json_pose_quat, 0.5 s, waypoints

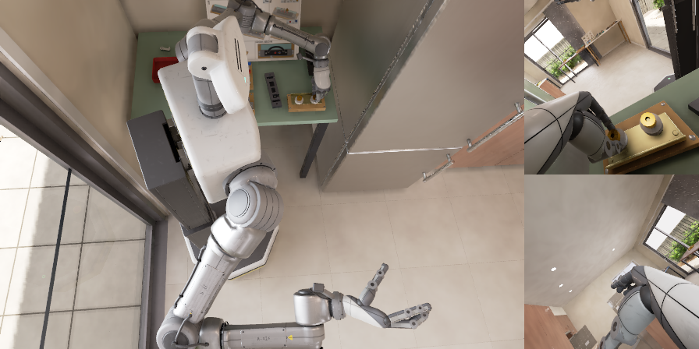R 312 -531 470, 96 24 13, 18 -91 37, 104, tips 9 -10 133, 25 112 135, 7 113 135, -11 113 131. L 557 259 56, 0 0 -100, 18 98 0, 9, tips 16 -34 135, 16 -68 135, 7 -49 67, -11 -47 60. Base. Camera -22 -415 1263, 16 32 -93, 92 -39 2
{"right": {"position": [0.312, -0.531, 0.470], "rotation": [0.052, 0.626, 0.203, 0.751], "gripper": 0.104, "thumb": [0.009, -0.010, 0.133], "index": [0.025, 0.112, 0.135], "middle": [0.007, 0.113, 0.135], "ring": [-0.011, 0.113, 0.131]}, "left": {"position": [0.557, 0.259, 0.056], "rotation": [0.000, 0.089, 0.996, 0.000], "gripper": 0.009, "thumb": [0.016, -0.034, 0.135], "index": [0.016, -0.068, 0.135], "middle": [0.007, -0.049, 0.067], "ring": [-0.011, -0.047, 0.060]}, "base": [0.000, 0.000, 0.000]}

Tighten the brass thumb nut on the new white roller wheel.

{"left": {"position": [0.558, 0.257, 0.056], "gripper": 0.000, "thumb": [0.016, -0.035, 0.134], "index": [0.017, -0.067, 0.135], "ring": [-0.011, -0.047, 0.059]}}
